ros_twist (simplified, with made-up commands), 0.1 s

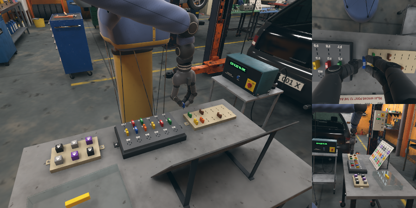R 635 15 121, 1 6 -100, 3 100 6, 2, tips 0 -13 175, 15 11 178, -15 12 177. Base. Camera 1257 -404 620, -75 33 -57, 40 92 0

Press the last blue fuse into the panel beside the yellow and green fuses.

twist: {linear: {x: -0.018, y: -0.216, z: 0.001}, angular: {x: 0.04, y: -0.02, z: 0.00}}
gripper: {position: 0.000}
thumb: {thumb_x: 0.000, thumb_y: 0.000, thumb_z: 0.000}
index: {index_x: 0.000, index_y: 0.000, index_z: 0.000}
middle: {middle_x: 0.000, middle_y: 0.000, middle_z: 0.000}
cmd_vel: {linear: {x: 0.000, y: 0.000}, angular: {z: 0.00}}
